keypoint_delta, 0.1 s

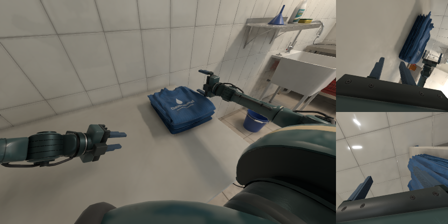R 193 324 676, -47 11 87, 5 99 -10, 110. L -185 382 284, 52 64 57, 43 -77 47, 41. Base. Head -28 40. Camera 1297, 0 64 77, 100 0 0

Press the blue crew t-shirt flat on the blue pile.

R499506499500500500500500500 L500500500500500500500500500 B500500500
